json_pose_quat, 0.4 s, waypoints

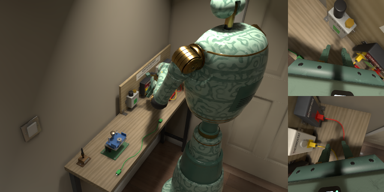R 502 -177 965, 38 -31 -87, -61 -79 2, 37. L 402 165 965, 26 41 -88, 85 -52 1, 37. Base. Camera -731 1022 1982, 65 -48 -59, -58 -82 2
{"right": {"position": [0.502, -0.177, 0.965], "rotation": [0.090, 0.915, -0.312, 0.240], "gripper": 0.037}, "left": {"position": [0.402, 0.165, 0.965], "rotation": [0.118, -0.845, -0.474, -0.219], "gripper": 0.037}, "base": [0.000, 0.000, 0.000]}

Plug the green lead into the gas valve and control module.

{"right": {"position": [0.468, -0.157, 0.966], "rotation": [0.129, 0.856, -0.447, 0.227]}, "left": {"position": [0.371, 0.219, 0.965], "rotation": [0.141, -0.800, -0.544, -0.211]}}
